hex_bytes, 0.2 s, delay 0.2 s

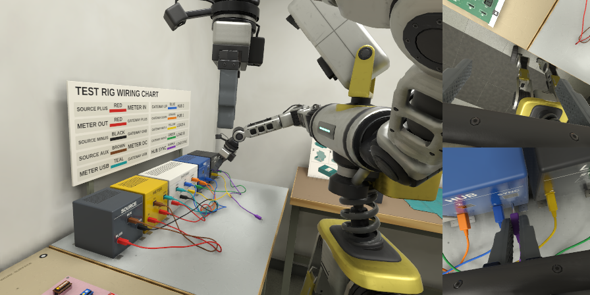R -2 353 1218, -47 87 17, 34 0 94, 10. L 12 30 394, 0 100 0, 7 0 100, 110. Base. Camera 453, 1 20 98, 100 -6 0

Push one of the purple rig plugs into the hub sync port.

85180482F80E7D77E7FFF800800800800800800000800800800
